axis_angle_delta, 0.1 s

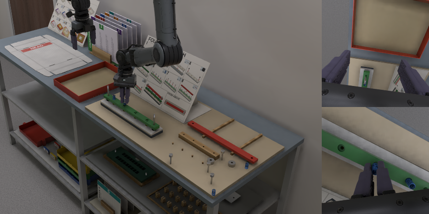R 34 -33 97, -13 -10 -99, -61 79 0, 12. L 40 291 266, 0 0 -100, 100 0 0, 94. Base. Camera -1023 -1422 1145, 58 62 -53, 74 -67 2

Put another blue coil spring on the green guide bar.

right position: -0.1 0.0 -0.2; gripper: 0.0
left position: 0.0 0.0 0.0
base: 0.0 0.0 0.0
